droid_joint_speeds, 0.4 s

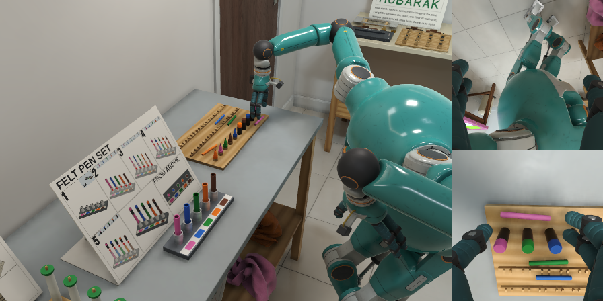R joints 126 130 -106 121 -81 82 134, 332 -493 68, 0 1 -100, 48 88 1, 83, tips 0 -50 146, 12 50 146, -12 50 147. L joints 124 120 -74 131 -39 104 -8, 248 320 210, -34 -24 -91, 60 -80 -1, 126, tips 0 75 145, 12 -74 147, -12 -74 147. Torso joints 373. Base. Camera 628 976 888, -9 -82 -56, -99 11 0

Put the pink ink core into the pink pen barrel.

[-0.02, 0.00, -0.02, 0.00, -0.01, -0.03, -0.01, 0.34, 0.000, 0.000, 0.000, 0.000, 0.000, 0.000, 0.000, 0.000, 0.000, 0.00, 0.00, 0.00, 0.00, 0.00, 0.00, 0.00, 0.00, 0.000, 0.000, 0.000, 0.000, 0.000, 0.000, 0.000, 0.000, 0.000, 0.000, 0.000, 0.000, 0.000]
